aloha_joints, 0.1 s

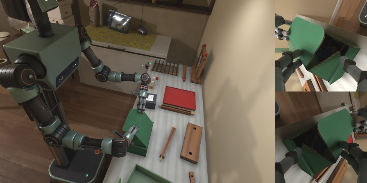R joints 15 6 86 56 -93 -61, 517 -98 1000, 8 76 -64, 35 58 73, 82, tips 0 -50 145, 12 48 147, -12 50 147. L joints 20 6 79 57 -96 -67, 527 104 1000, 1 -77 -64, -29 61 -74, 81, tips 0 49 146, 12 -50 146, -12 -48 147. Torso joints 872. Base. Camera 613 -658 1831, -11 75 -65, 97 21 8
[0.347, 0.113, 1.377, 0.991, -1.674, -1.169, 0.64, 0.000, 0.049, 0.146, 0.012, -0.050, 0.146, -0.012, -0.048, 0.147, 0.261, 0.105, 1.500, 0.974, -1.620, -1.071, 0.65, 0.000, -0.050, 0.145, 0.012, 0.048, 0.147, -0.012, 0.050, 0.147, 0.872, 0.000, 0.000, 0.000]

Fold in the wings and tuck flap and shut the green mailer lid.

[0.341, 0.081, 1.453, 0.847, -1.768, -0.973, 0.66, 0.000, 0.051, 0.146, 0.012, -0.049, 0.146, -0.012, -0.050, 0.147, 0.263, 0.068, 1.560, 0.829, -1.726, -0.880, 0.64, 0.000, -0.051, 0.146, 0.012, 0.045, 0.147, -0.012, 0.049, 0.147, 0.872, 0.000, 0.000, 0.000]
